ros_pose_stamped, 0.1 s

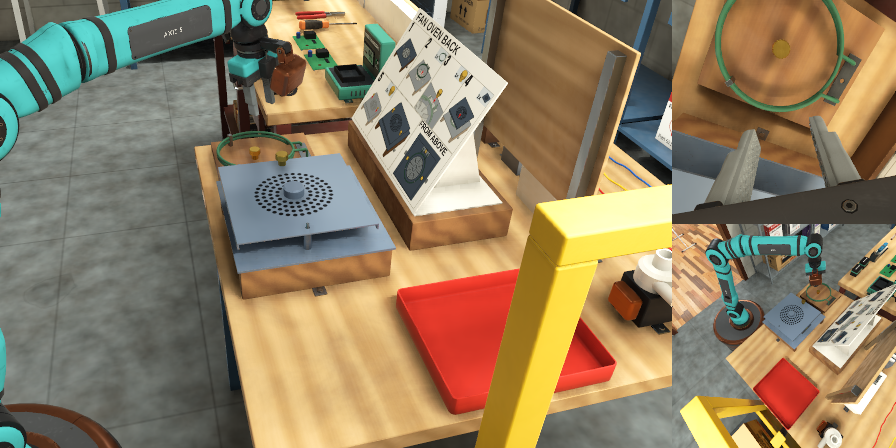R 795 80 1038, 14 1 -99, 97 20 14, 44. Camera 26 -944 1649, 57 58 -59, 73 -68 3
pose: {position: {x: 0.7946, y: 0.0800, z: 1.0383}, orientation: {x: 0.631, y: 0.772, z: 0.051, w: 0.051}}
gripper: {position: 0.0435}

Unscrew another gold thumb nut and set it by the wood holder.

pose: {position: {x: 0.7737, y: 0.0259, z: 1.0432}, orientation: {x: 0.836, y: 0.544, z: 0.064, w: 0.040}}
